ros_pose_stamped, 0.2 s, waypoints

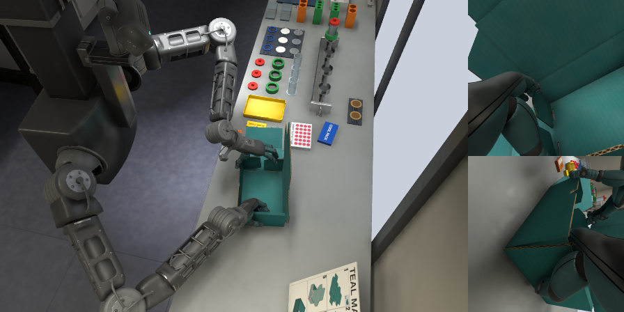R 523 -103 32, 61 -3 -79, 0 100 -4, 9, tips 17 34 125, 21 58 124, 4 57 124, -12 57 122. L 486 97 78, 10 1 -99, -97 -22 -10, 96, tips 15 23 117, 21 -116 118, 3 -120 118, -12 -117 115. Base. Camera 530 -656 1178, -10 58 -81, 99 13 -2
right_pose: {position: {x: 0.5232, y: -0.1026, z: 0.0322}, orientation: {x: -0.004, y: 0.946, z: -0.019, w: 0.324}}
right_gripper: {position: 0.0092}
right_thumb: {thumb_x: 0.0165, thumb_y: 0.0335, thumb_z: 0.1245}
right_index: {index_x: 0.0206, index_y: 0.0582, index_z: 0.1239}
right_middle: {middle_x: 0.0045, middle_y: 0.0573, middle_z: 0.1242}
right_ring: {ring_x: -0.0124, ring_y: 0.0567, ring_z: 0.1221}
left_pose: {position: {x: 0.4858, y: 0.0970, z: 0.0784}, orientation: {x: -0.781, y: 0.623, z: -0.036, w: 0.038}}
left_gripper: {position: 0.0960}
left_thumb: {thumb_x: 0.0150, thumb_y: 0.0230, thumb_z: 0.1168}
left_index: {index_x: 0.0212, index_y: -0.1160, index_z: 0.1183}
left_middle: {middle_x: 0.0032, middle_y: -0.1204, middle_z: 0.1179}
left_ring: {ring_x: -0.0122, ring_y: -0.1169, ring_z: 0.1150}
base: {forward: 0.0000, left: 0.0000, turn_left: 0.000}

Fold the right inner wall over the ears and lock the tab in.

right_pose: {position: {x: 0.5225, y: -0.1011, z: 0.0320}, orientation: {x: -0.004, y: 0.946, z: -0.018, w: 0.324}}
right_gripper: {position: 0.0004}
right_thumb: {thumb_x: 0.0150, thumb_y: 0.0417, thumb_z: 0.1225}
right_ring: {ring_x: -0.0124, ring_y: 0.0547, ring_z: 0.1211}
left_pose: {position: {x: 0.4811, y: 0.0980, z: 0.0695}, orientation: {x: -0.781, y: 0.624, z: -0.022, w: 0.020}}
left_thumb: {thumb_x: 0.0154, thumb_y: 0.0233, thumb_z: 0.1172}
left_index: {index_x: 0.0211, index_y: -0.1162, index_z: 0.1183}
left_middle: {middle_x: 0.0047, middle_y: -0.1045, middle_z: 0.1228}
left_ring: {ring_x: -0.0121, ring_y: -0.1170, ring_z: 0.1149}
